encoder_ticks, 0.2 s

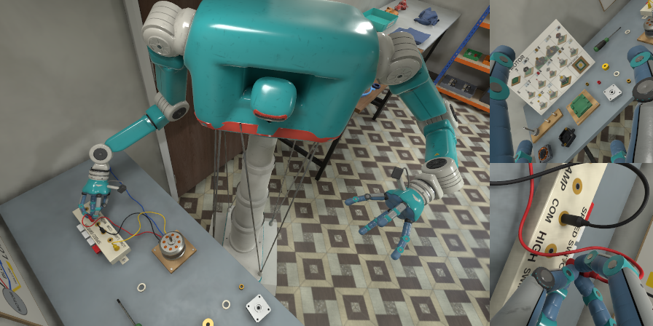R joints -22 7 38 86 62 -46 -20, 255 -545 75, 72 -4 -69, 44 -74 51, 0, tips 0 1 122, 13 0 122, 0 14 122, -7 0 126. L joints -17 52 -1 131 -89 40 -125, 348 256 378, 54 -75 -37, -77 -63 15, 126, tips 0 73 123, 73 0 123, 0 -73 123, -73 0 123. Torso joints 680. Base. Camera 650 -57 896, -66 1 -76, -9 99 8
1801,2128,2475,3026,2757,1525,1823,0,0,1,122,13,0,122,0,14,122,-7,0,126,1849,2644,2040,3538,1036,2507,630,126,0,73,123,73,0,123,0,-73,123,-73,0,123,680,0,0,2048

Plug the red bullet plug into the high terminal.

1802,2127,2474,3021,2759,1525,1820,0,0,20,106,-15,0,101,0,-15,100,30,0,94,1849,2644,2040,3538,1036,2507,629,126,0,73,123,73,0,123,0,-73,123,-73,0,123,680,0,0,2048
